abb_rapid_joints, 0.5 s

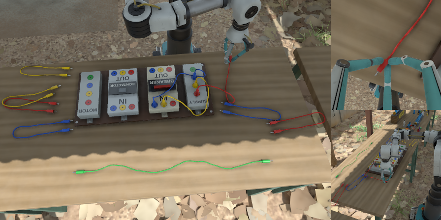R joints 91 6 -87 112 86 -92 -155, 433 174 48, 0 5 -100, -16 -99 -5, 8, tips 0 -12 199, 9 7 197, -4 7 198. Torso joints 277. Base. Camera 1069 -155 876, -44 2 -90, 8 100 -2
MoveAbsJ [91.1,5.7,-87.1,112.2,85.9,-91.5,-154.6], vmax, fine, tool0;
g_MoveTo 8.4;
Set_thumb [0.0,-11.9,198.6];
Set_index [9.1,7.1,196.9];
Set_middle [-4.3,7.3,197.5];
Set_torso [277.5];
Set_base [0.0,0.0,0.0];

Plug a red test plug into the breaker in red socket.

MoveAbsJ [92.0,20.0,-75.3,115.7,95.3,-88.1,-117.7], vmax, fine, tool0;
g_MoveTo 0.0;
Set_thumb [0.0,-2.8,195.5];
Set_index [3.8,2.1,194.7];
Set_middle [1.6,-1.8,194.5];
Set_base [-0.1,0.0,0.0];
